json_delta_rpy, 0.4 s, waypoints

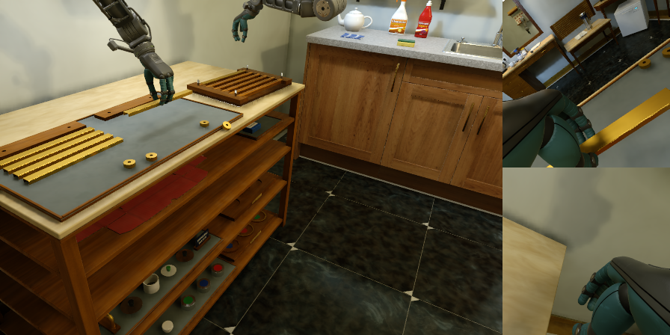R 364 -292 974, 0 0 -100, 100 0 0, 26, tips 15 27 124, 24 67 125, 6 67 125, -10 40 66. L -9 362 909, -2 0 -100, 96 27 -2, 17, tips 14 -31 124, 24 -63 125, 6 -63 125, -10 -43 56. Base. Camera -983 887 1295, 62 -60 -50, -67 -74 5

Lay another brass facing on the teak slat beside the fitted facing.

{"right": {"index": {"index_x": 0.1, "index_y": 0.2, "index_z": 0.0}, "middle": {"middle_x": 0.0, "middle_y": -0.6, "middle_z": 0.5}, "ring": {"ring_x": 0.0, "ring_y": 0.0, "ring_z": -0.6}}, "left": {"position": {"x": 61.6, "y": -139.1, "z": -0.2}, "rotation": {"roll": -0.6, "pitch": -0.4, "yaw": -0.5}, "grip": 0.03, "thumb": {"thumb_x": 1.9, "thumb_y": -14.8, "thumb_z": -4.6}, "index": {"index_x": -1.3, "index_y": 6.4, "index_z": -1.9}, "middle": {"middle_x": -0.7, "middle_y": 6.4, "middle_z": -2.6}, "ring": {"ring_x": 0.0, "ring_y": 0.0, "ring_z": -0.1}}, "base": {"forward": 0.1, "left": -0.1, "turn_left": 0.0}}
